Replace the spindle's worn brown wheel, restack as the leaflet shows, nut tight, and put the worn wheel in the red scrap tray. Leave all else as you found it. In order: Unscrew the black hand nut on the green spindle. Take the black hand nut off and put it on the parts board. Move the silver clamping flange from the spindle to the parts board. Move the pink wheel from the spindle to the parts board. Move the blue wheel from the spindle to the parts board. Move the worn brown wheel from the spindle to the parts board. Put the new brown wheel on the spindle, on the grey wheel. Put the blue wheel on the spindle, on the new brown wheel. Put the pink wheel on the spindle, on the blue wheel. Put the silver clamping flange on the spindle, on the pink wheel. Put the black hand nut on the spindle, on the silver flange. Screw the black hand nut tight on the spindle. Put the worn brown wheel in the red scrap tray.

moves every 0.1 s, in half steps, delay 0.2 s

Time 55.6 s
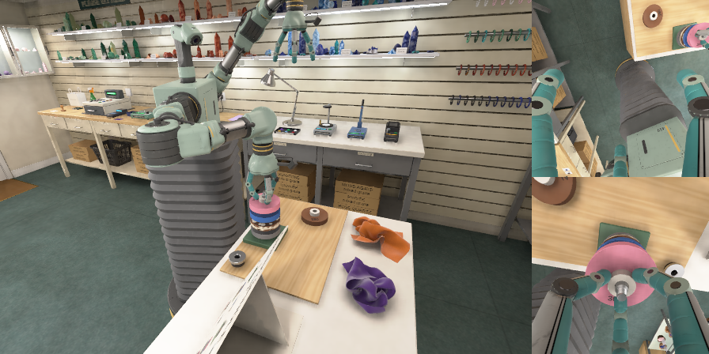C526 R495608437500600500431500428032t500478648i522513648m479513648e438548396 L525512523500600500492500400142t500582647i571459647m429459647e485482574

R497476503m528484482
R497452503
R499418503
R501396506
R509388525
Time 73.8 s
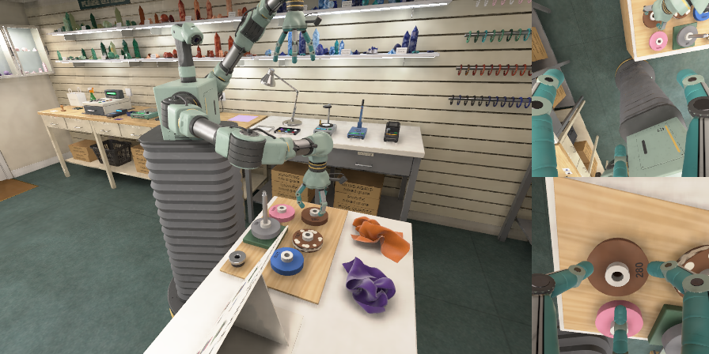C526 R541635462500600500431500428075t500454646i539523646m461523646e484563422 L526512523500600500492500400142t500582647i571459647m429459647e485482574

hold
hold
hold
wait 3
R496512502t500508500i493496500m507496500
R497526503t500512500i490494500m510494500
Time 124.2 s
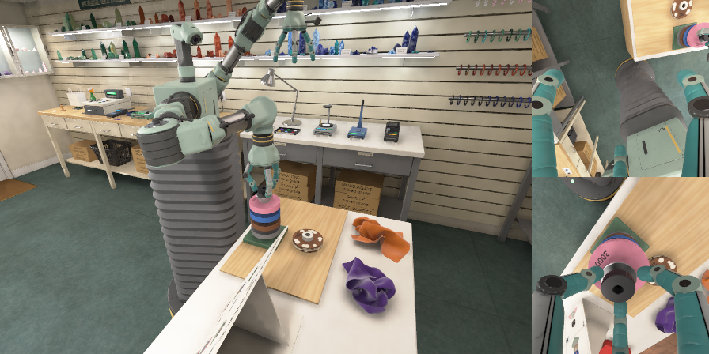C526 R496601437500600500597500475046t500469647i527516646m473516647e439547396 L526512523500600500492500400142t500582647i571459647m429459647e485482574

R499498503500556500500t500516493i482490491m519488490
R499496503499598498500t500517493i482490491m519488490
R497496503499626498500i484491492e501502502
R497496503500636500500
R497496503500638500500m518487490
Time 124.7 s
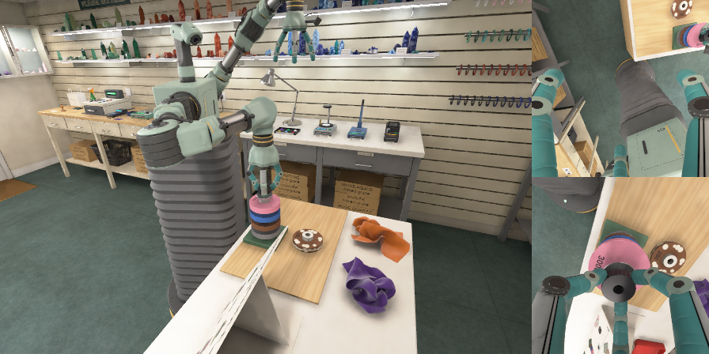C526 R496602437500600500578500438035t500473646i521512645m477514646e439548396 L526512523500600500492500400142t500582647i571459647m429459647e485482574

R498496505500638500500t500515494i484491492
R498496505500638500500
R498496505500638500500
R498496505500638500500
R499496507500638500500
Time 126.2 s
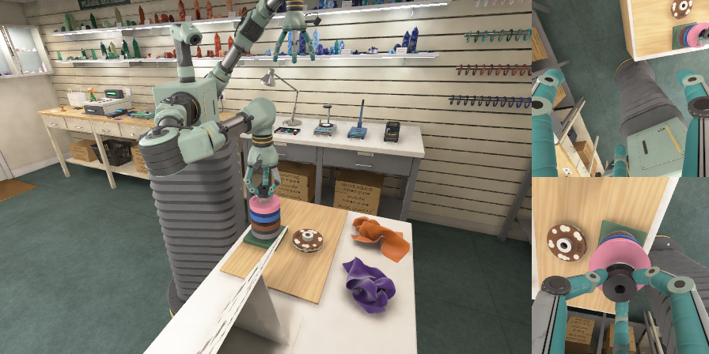C526 R495602437499600500430499571035t500474646i522512645m478515645e439553396 L525512523500600500492500400142t500582647i571459647m429459647e485482574

R504496505500638500500
R503496503500638500500
R503496503500638500500
R503496503499638498500
R503496501499638498500i482493492
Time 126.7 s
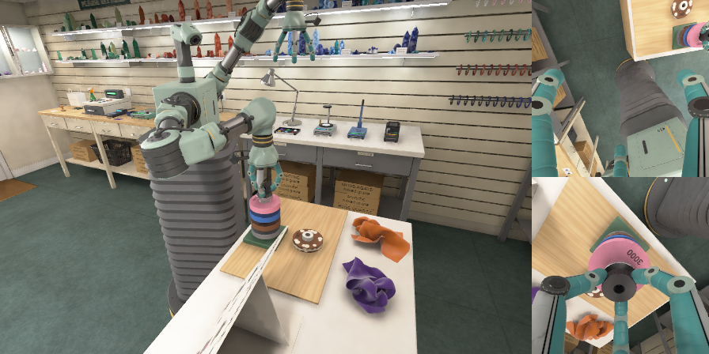C526 R495602437499600500541500591035t500473646i522511645m478513645e440555396 L525512524500600500492500400142t500582647i571459647m429459647e485482574

R501496502499630498500
R501496502500590500500
R501496502500544500500
hold
R498496501499502498500
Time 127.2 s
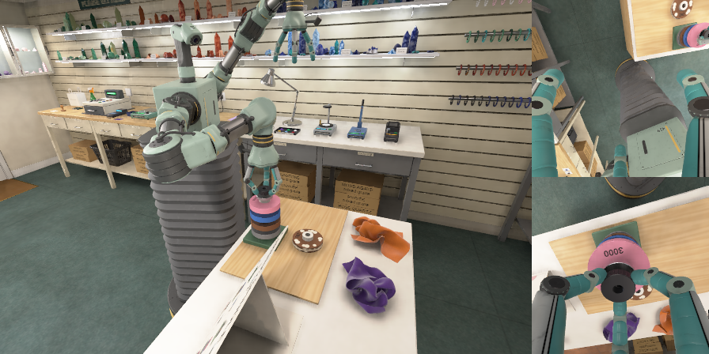C526 R495602437499600500594500533035t500472646i520511645m477512645e440557396 L526512523500600500492500400142t500582647i571459647m429459647e485482574

hold
hold
R500496500500494500500t500512496i488494495m512489494
R500496500500482500500t500504498i496498498m504496498
R500496500500442500500t500499500i501500500m499500500
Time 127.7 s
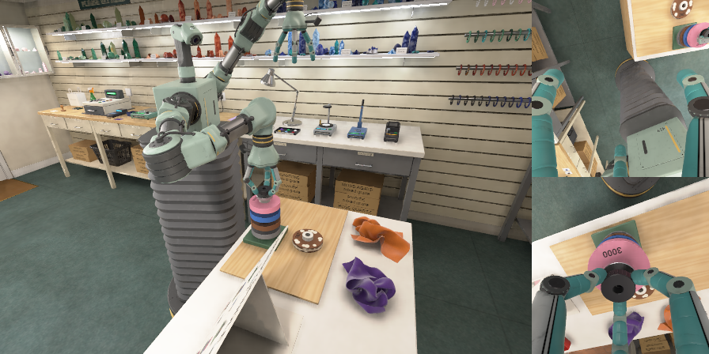C526 R495602437500600500595500531035t500472646i520512645m477512645e440557396 L526512523500600500492500400142t500582647i571459647m429459647e485482574

R498496501499400498500t500498500i502501500m498501500
R498496501499372498500t500497500i502502500m497502500
R499496503500362500500
R499496503500362500500i501500500
R497496503500362500500t500501500
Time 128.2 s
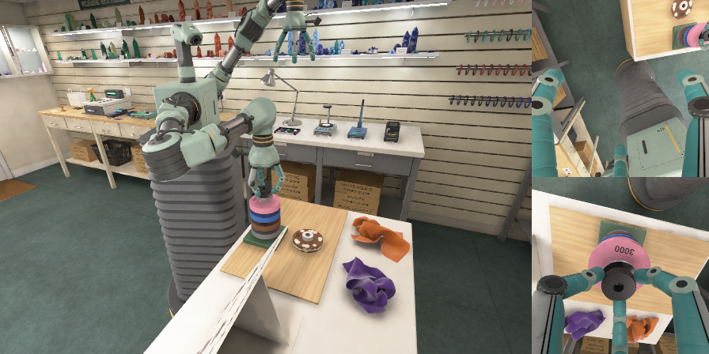C526 R496602437500600500550500587043t500468646i524514645m474514646e440555396 L526512523500600500492500400142t500582647i571459647m429459647e485482573

R496496502500362500500t500501500i500499499
R496498502500362500500i500498499
R498498501500362500500
R498498501500362500500e501486497
R499496503500362500500i498498499
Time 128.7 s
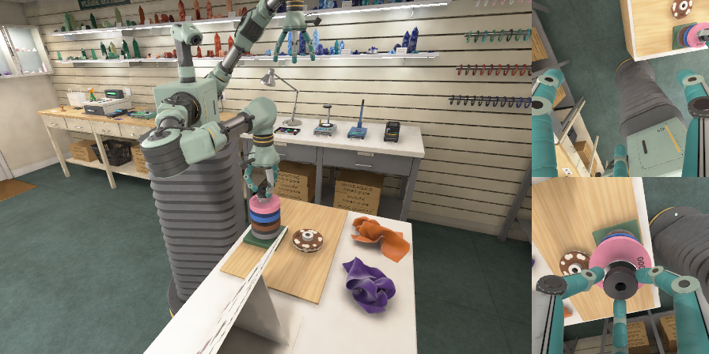C526 R496602437499600500455500590044t500469646i525515645m473515646e440554396 L525512523500600500492500400142t500582647i571459647m429459647e485482574

R499496503499362498500
R499496503500362500500i498497499
R497496503500362500500i497497499
R499496503500362500500
R497498503500362500500
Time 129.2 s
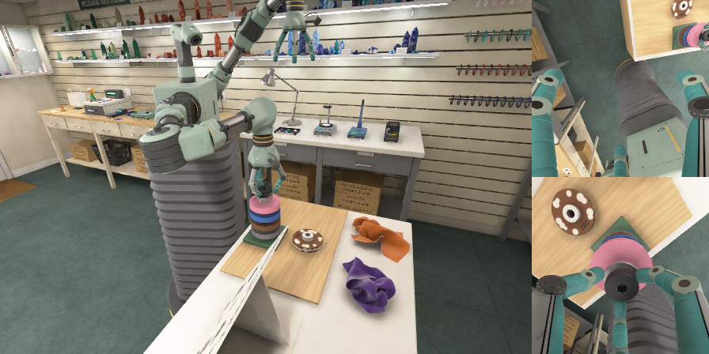C526 R496602437500600500400499491044t500469646i525514645m473515646e440551396 L525512523500600500492500400142t500582647i571459647m429459647e485482574

R499496503500362500500
R497496503500362500500
R497496503502362499500i498498500
R497498503500362500500i498498500
R497498503500362500500
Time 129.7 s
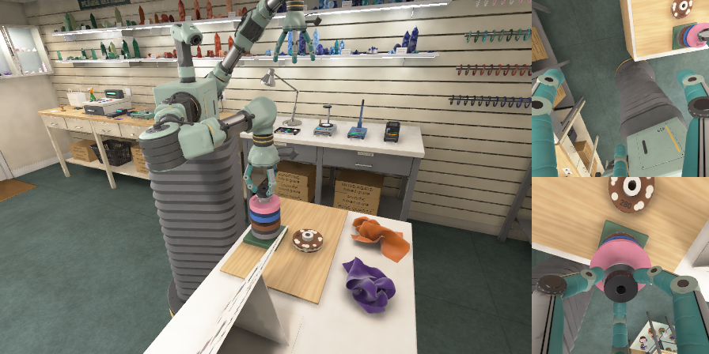C526 R496602437500600499452500412043t500469646i524513644m473515646e440550396 L526512523500600500492500400142t500582647i571459647m429459647e485482574

R499496503500362500500
R499496503500362500500i499499500e501488502
R499496503500362500500
R497496503500362500500i501501500
R497498503500370500500
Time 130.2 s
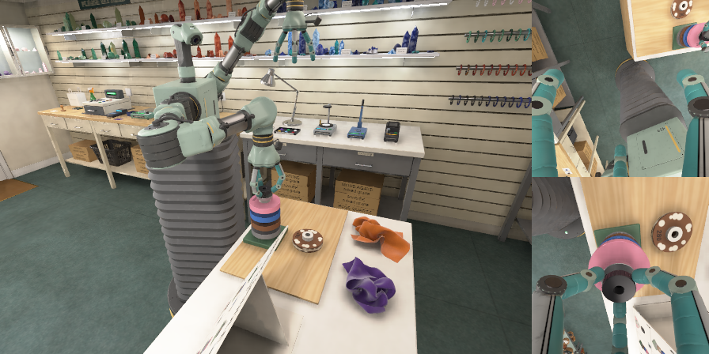C526 R496602437500600500564500424042t500469646i523512645m473515646e439548396 L526512523500600500492500400142t500582647i571459647m429459647e485482574

R496498502500410500500i502502500
Rt500499500i503503501m500501500
R499496503500488500500i504503501m499501500
R499496503
Rt500499500i503502501m499501501
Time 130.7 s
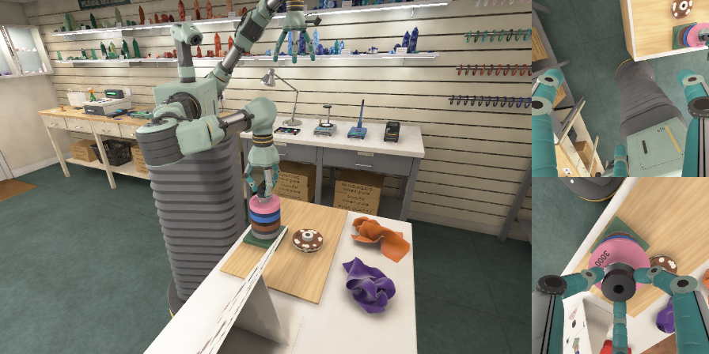C526 R496602437500600500597500475045t500468646i525515645m473515646e439547396 L526512523500600500492500400142t500582647i571459647m429459647e485482574

Rt500504500i498499501m503499501
R497496503500502500500t500510501i492495501m509495501
R497496503500504500500t500504499i495497499m505497499
R497498503500508500500t500509497i488493495m512493495
R499498503500516500500t500515493i483491491m518489490
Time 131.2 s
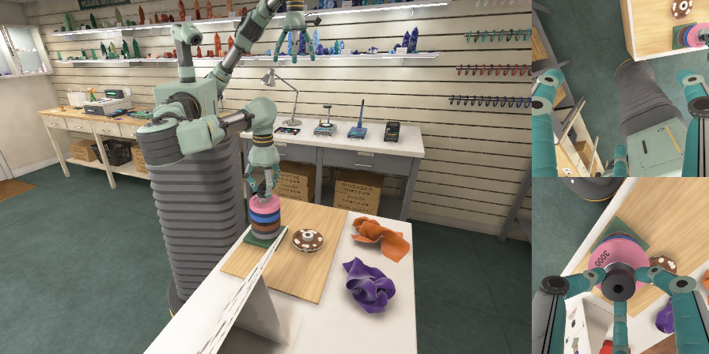C526 R496602437500600500597500475040t500472647i524514647m476514647e439547396 L526512523500600500492500400142t500582647i571459647m429459647e485482574

R499498503500554500500t500516493i483490491m519488489
R499496503500598500500i484491492m518488490
R499496503499628498500
R497496503497636499500
R497496503500638500500
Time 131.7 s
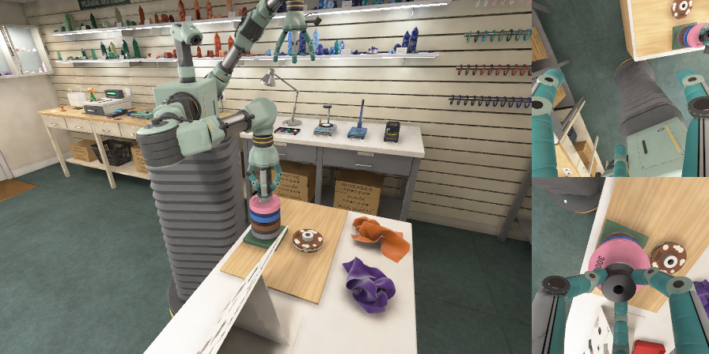C526 R496602437500600501571500430035t500473646i521511645m477514646e439548396 L526512523500600500492500400142t500582647i571459647m429459647e485482574

R498496505500638500500
R498496505500638500500e503502501
R498496505500638500500m517486490
R498496505500638500500
R498496505500638500500
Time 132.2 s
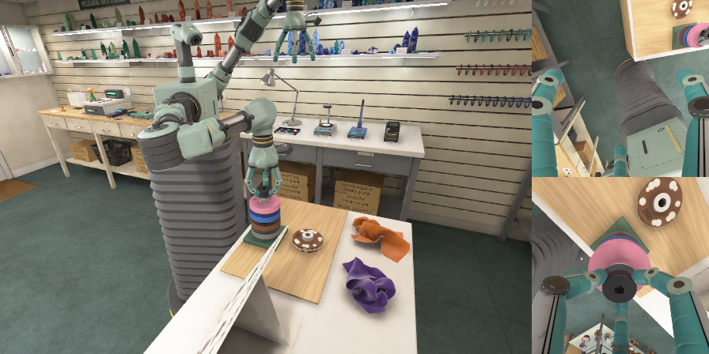C526 R496602437500600500471500404035t500474645i521512645m477515646e439549396 L526512523500600500492500400142t500582647i571459647m429459647e485482574

R499496507500638500500
R501496506500638500500
R501494506500638500500
R501494506500638500500
R501496506500638500500t500513495i483491492m516484491
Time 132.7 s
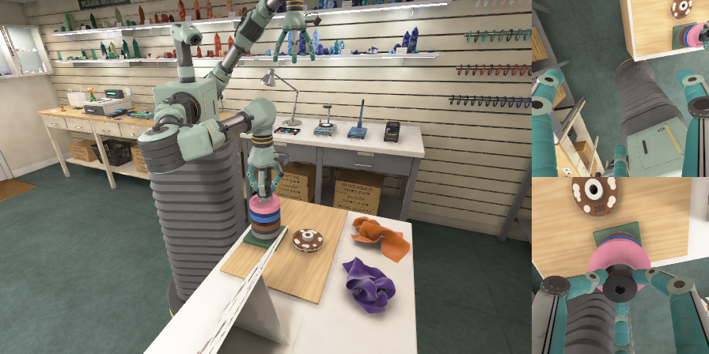C526 R495602437500600500402500482035t500474645i521512645m478515646e439551396 L525512523500600500492500400142t500582647i571459647m429459647e485482574

R501496506500636500500
R502496505500636500500e504504500
R502496505499638498500
R502496505499638498500
R504496505499638498500
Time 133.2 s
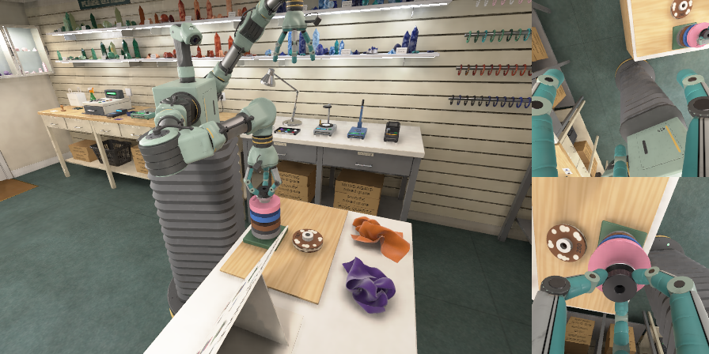C526 R495602437499600500430499571035t500474646i522512645m478514646e440553396 L525512523500600500492500400142t500582647i571459647m429459647e485482574

R504496505500638500500
R503496503500638500500
R503496503500638500500t500515494i482493492m514485491
R503496501499638498500
R503496501499638498500
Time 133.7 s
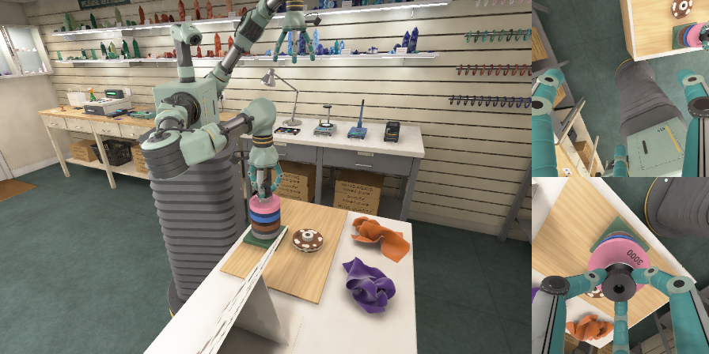C526 R495602437499600500531500595035t500473646i522511645m478514645e440555396 L525512523500600500492500400142t500582647i571459647m429459647e485482574

R501496502499630498500e500506500
R501496502499590498500
R500496500499544498500
Ri485493493
hold
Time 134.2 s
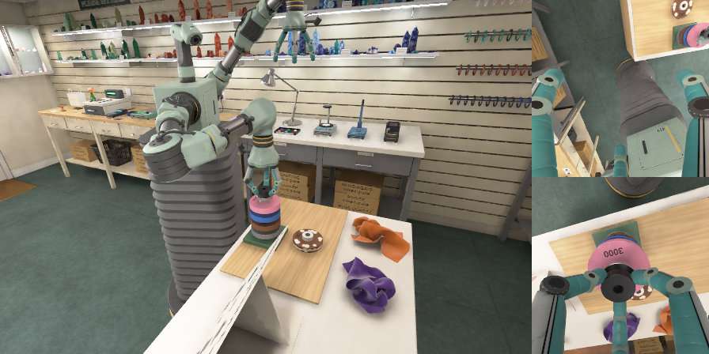C526 R495602437499600500594500533035t500473646i520512645m477512646e440557396 L526512523500600500492500400142t500582647i571459647m429459647e485482574

hold
R500496500500494500500t500508497i492496497m508493496
R500496500500482500500t500499500i499500500m501500500
R500496500499442498500t500498500i501501500m499501500
R500496500499398498500t500498500i502501500m498501500
R498496501499370498500t500498500i502501500m497502500
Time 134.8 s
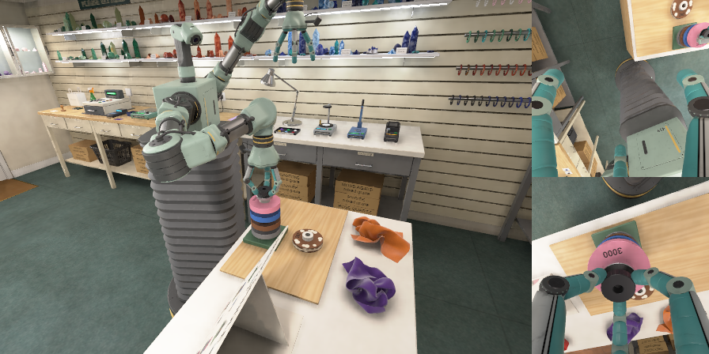C526 R495602437499600500594501534037t500472646i521512645m476513646e440557396 L526512524500600500492500400142t500582647i571459647m429459647e485482574

R497496503500360500500
R497496503500360500500i501499499
R497496503500360500500t500501500
R496496502500360500500t500501500
R498496501500360500500
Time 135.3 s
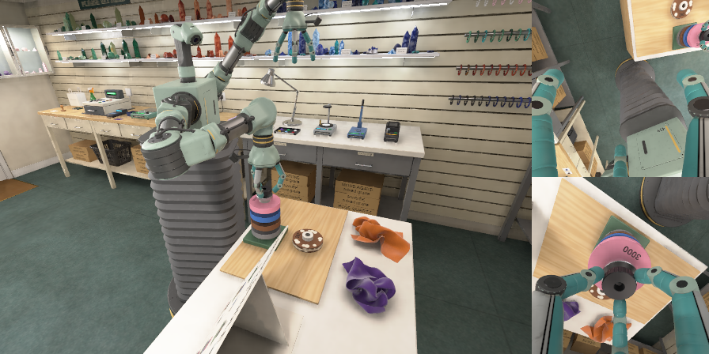C526 R496602437500600500528500596044t500468646i524514646m473515646e440555396 L526512523500600500492500400142t500582647i571459647m429459647e485482574

R498498501500360500500
R499498503500360500500
R499498503499358498500i498498500
R499496503499358498500
R499496503499358498500
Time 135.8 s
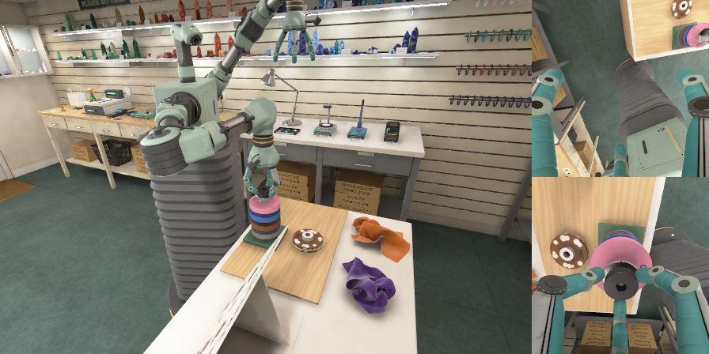C526 R496602437499600500427499568045t500469646i525515645m473515646e440553396 L525512523500600500492500400142t500582647i571459647m429459647e485482574

R497496503500360500500i497497499
R497496503500360500500
R497496503500360500500e500486500 Le503506492
R499496503500360500500i497497499
R499496503500368500500
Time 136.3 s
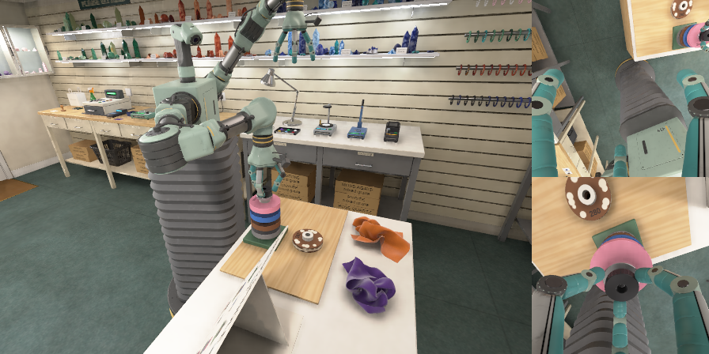C526 R496602437500600500406500465044t500469646i525514645m473515646e439551396 L526512523500600500492500400142t500582647i571459647m429459647e485482574

R497498503500408500500
R497498503i498498499
hold
R497496503500498500500
hold
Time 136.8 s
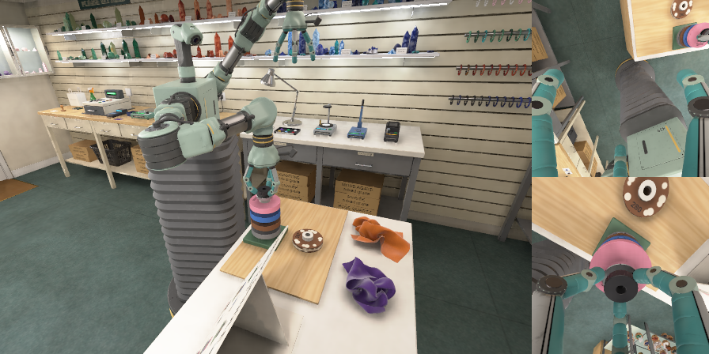C526 R496602437500600500464500407043t500469646i523513645m473515646e439549396 L526512523500600500492500400142t500582647i571459647m429459647e485482574

hold
R497496503500502500500t500503500i502501501m503499500
R497496503500504500500t500511501m510495501
R497498503500508500500i502502502
R499498503499516498500t500500499i498499500m502499499
R501500502499548498500t500507495i485491494m513492493
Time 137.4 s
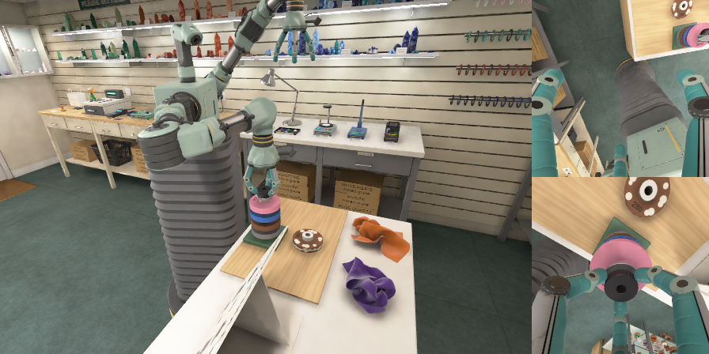C526 R495602437500600500463500407039t500475648i525514646m476514648e439549396 L525512523500600500492500400142t500582647i571459647m429459647e485482574

R500500500500582500500t500517489i474485486m524484484
R498498501500606500500t500522488i470484482m529481480
R499496503500614500500t500519491i474488486m526483484
R497496503500616500500t500520490i473487485m527483483
R497496503500618500500t500520490i472486484m528482482
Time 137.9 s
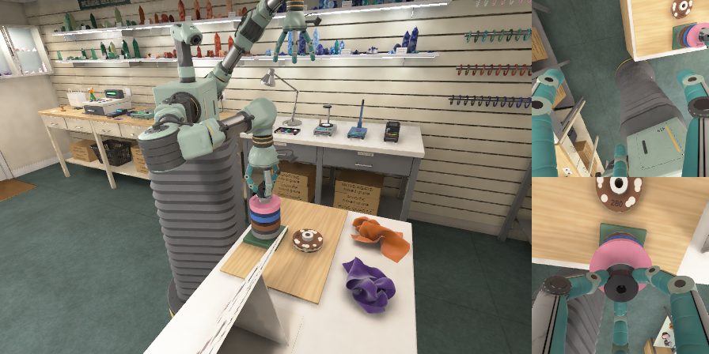C526 R496602437500600500416500445035t500476645i523512645m477513646e439550396 L526512523500600500492500400142t500582647i571459647m429459647e485482574

R497496503500618500500
R498496505500616500500i472487484
R498496505500616500500
R498496505500610500500
R498496505500576500500
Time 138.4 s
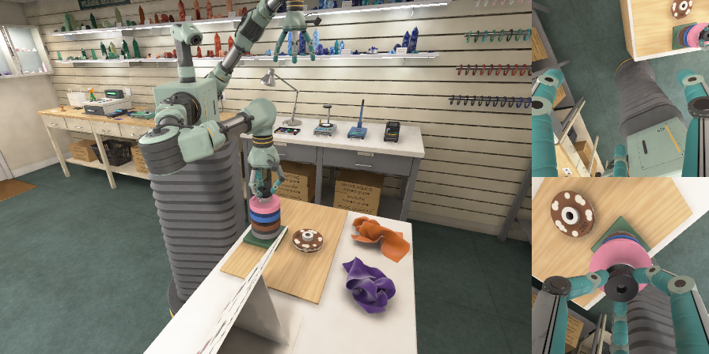C526 R496602437500600500406500534035t500476645i523512645m477513646e439552396 L526512523500600500492500400142t500582647i571459647m429459647e485482574

hold
Ri471488484m527481482
hold
hold
R499496507500510500500e504494498
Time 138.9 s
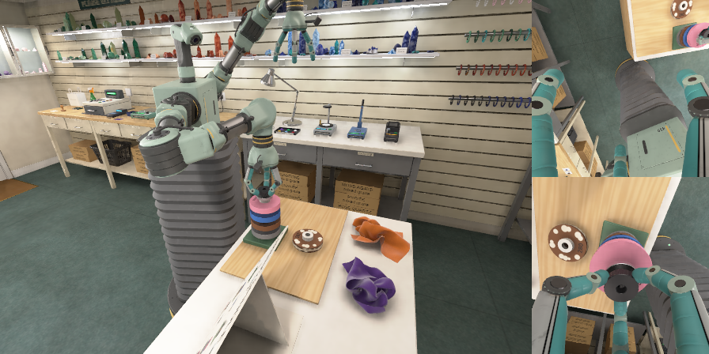C526 R495602437500600500422500563035t500476645i523512645m477513646e439553396 L526512523500600500492500400142t500582647i571459647m429459647e485482574

R499496507500522500500
R498496505500534500500
R498496505500542500500
R498496505500548500500
R499496507500550500500
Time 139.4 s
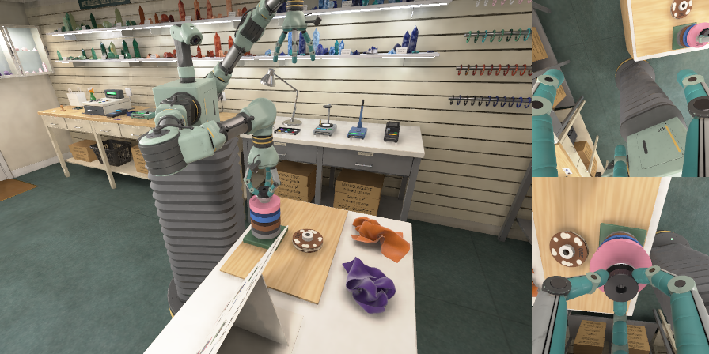C526 R495602437500600500433500574035t500476645i523512645m477513645e439552396 L526512523500600500492500400142t500582647i571459647m429459647e485482574

R499496507500550500500m526481482
R499496507500550500500
R498496505500552500500
R498496505500552500500
R499496507502552499500
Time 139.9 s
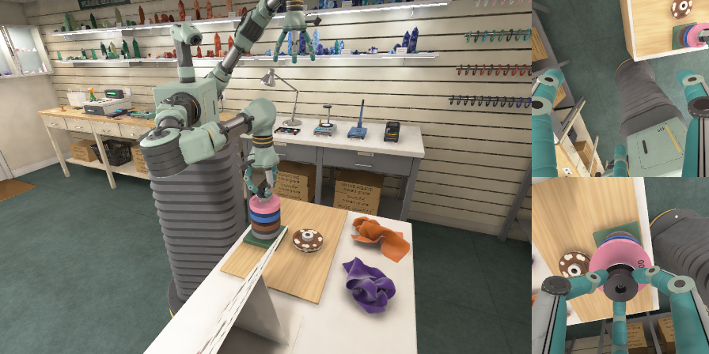C526 R495602437499600500471500596035t500475645i523512645m477512645e440553396 L525512523500600500492500400142t500582647i571459647m429459647e485482574

R500496504502550499500
R500496504500550500500i471490485m526482483
R500496504500552500500
R498496505499554498500
R498496505499552498500
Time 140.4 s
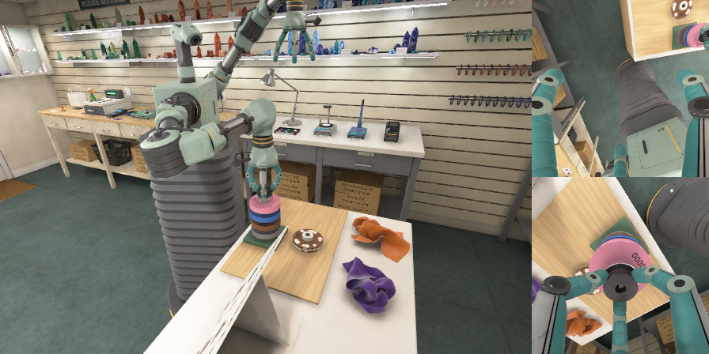C526 R495602437499600500507500600035t500475645i523511645m477512645e440554396 L525512523500600500492500400142t500582647i571459647m429459647e485482574

R498496505500540500500m525480483
R498496505500528500500
R497496503500488500500i469495485m523477482
hold
hold
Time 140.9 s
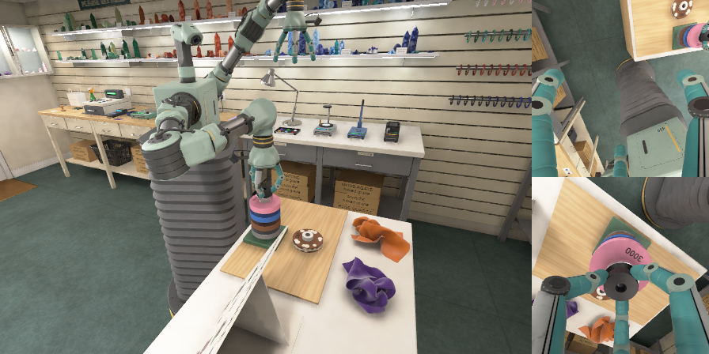C526 R496602437500600500536500593035t500475645i526508645m480514645e440555396 L526512523500600500492500400142t500582647i571459647m429459647e485482574

hold
hold
Rt500511496i485495494m514489493
R497494503t500499500i500499500m501500500
R497490503t500498500i501501500m499500500
R497484503t500498500i502502500m498501500
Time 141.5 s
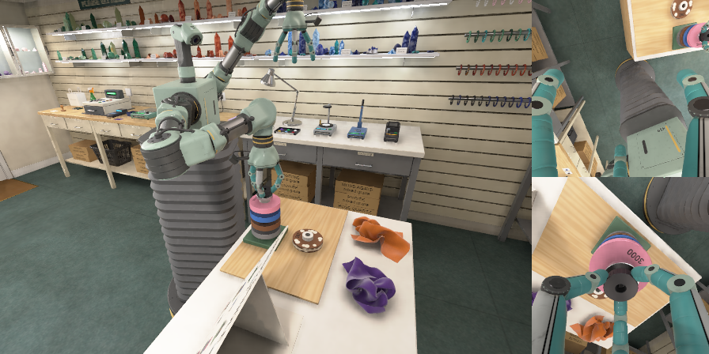C526 R495602437499600500527500596036t500474645i525509645m478513646e440555396 L526512523500600500492500400142t500582647i571459647m429459647e485482574

R496468502499500498500t500497500i502502500m497501500
R503454501499496498500t500492500i506505500m492504500
R526446495500494500500t500483501i513510501m485509501
R556448488500492500500i512510501
R587474479500492500500i509508501
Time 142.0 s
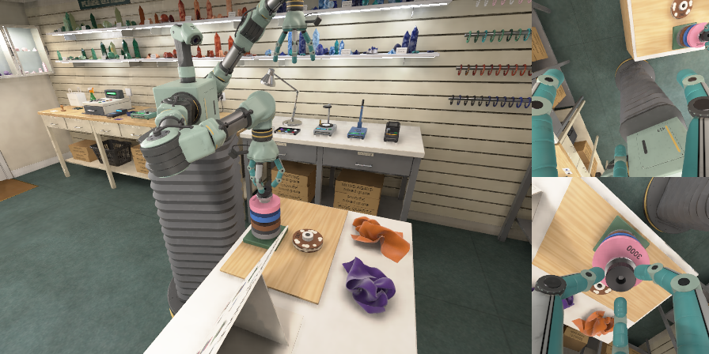C526 R496596437500600500526500596048t500467646i529513646m472516646e440553396 L525512523500600500492500400142t500582647i571459647m429459647e485482574

R605506475500492500500i504504500
R605542475500492500500m498501500
R595566477499492498500
R574590480499490498500i500501500
R557604485499490498500
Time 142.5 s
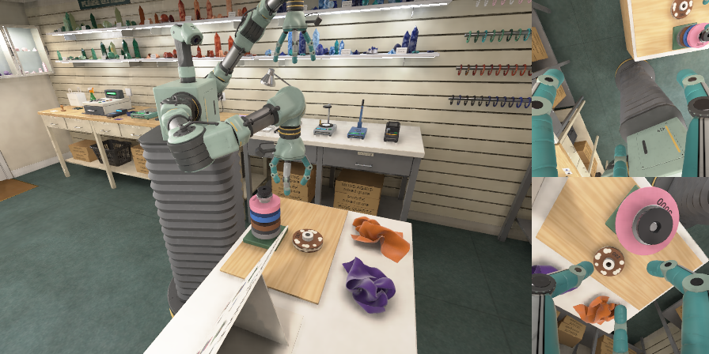C526 R519598431499600501520500598075t500455647i540522647m461523647e456554402 L526512523500600500492500400142t500582647i571459647m429459647e485482574

R540614491499490498500
R528618494499492498500
R516614497499492498500
R509602500499492498500
R503576501
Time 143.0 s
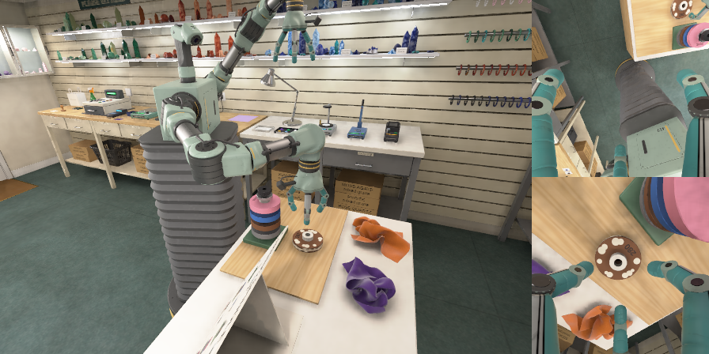C526 R529624428499600501512499599075t500454647i540523647m461523647e462566406 L525512523500600500492500400142t500582647i571459647m429459647e485482574

R499552503499494498500
R499526503
hold
hold
hold
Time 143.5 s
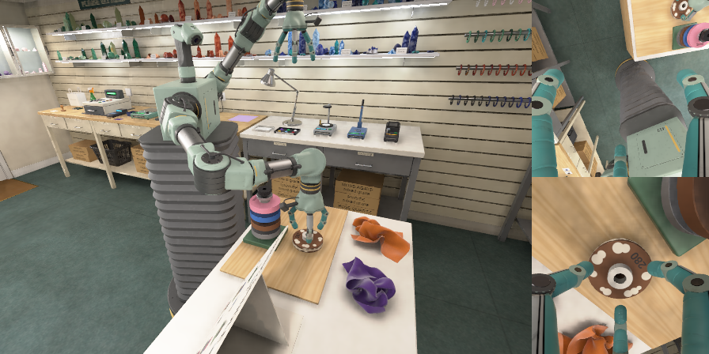C526 R530636428500600500508500600075t500454647i540523647m461523647e462572407 L526512523500600500492500400142t500582647i571459647m429459647e485482574

hold
R496496502
R497504503t500508500i493496500m507495500
R497520503t500512500i490494500m510494500
R498526505t500512500i490494500m510494500
Rt500512500i490494500m511494500
R497504503t500512500i489494500m511494500
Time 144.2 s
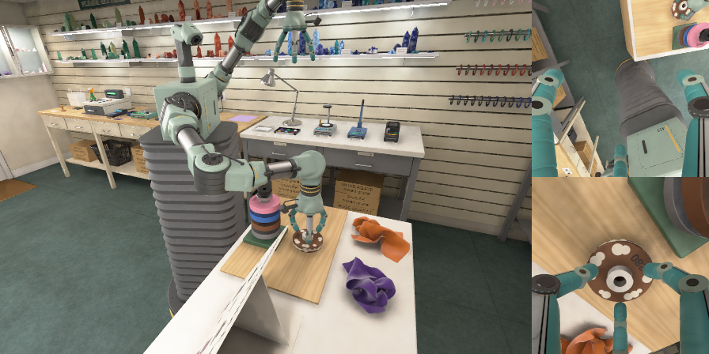C526 R530638428500600500508500600060t500463647i533519647m467519647e462572407 L526512523500600500492500400142t500582647i571459647m429459647e485482574

Rt500512500i490494500m511494500
Rt500512500i489494500m511494500
Rt500501499i497498499m502499499
Rt500507496i491495495m510494494
Rt500515492i482489489m519488488
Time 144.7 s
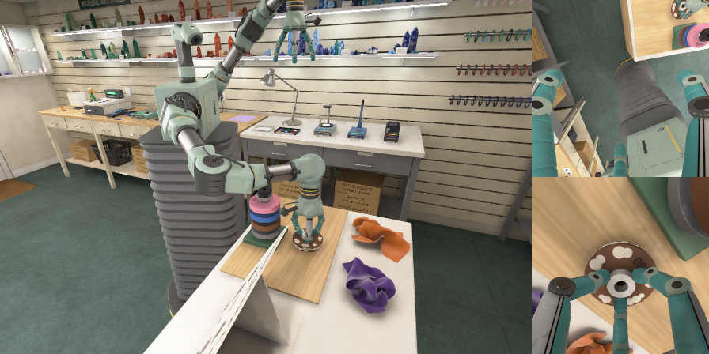C526 R530640428500600500508500600032t500477648i521512648m479513648e462574408 L526512523500600500492500400142t500582647i571459647m429459647e485482574

Rt500522489i475485484m526484483
hold
Rt500521489i475486485m526485484
hold
R496492502t500521489i475486484m526484483
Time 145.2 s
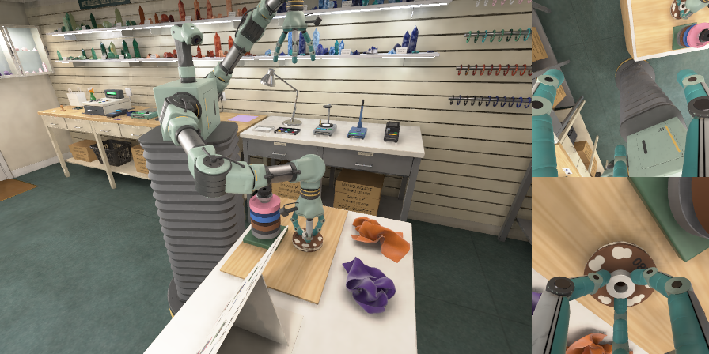C526 R530640428500600500508500600029t500478646i520511645m480512646e462574408 L526512523500600500492500400142t500582647i571459647m429459647e485482574

hold
hold
R499494503
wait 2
R497492503
R497488503499498498500
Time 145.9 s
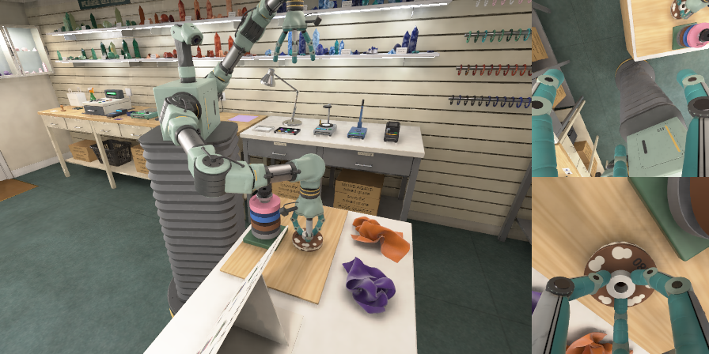C526 R530640428500600500508500600029t500478646i520511645m480512646e462573408 L526512523500600500492500400142t500582647i571459647m429459647e485482574

R496472502499492498500
R496450502500484500500
R496418502500478500500
R499394503500474500500
R499376503500470500500m526482483
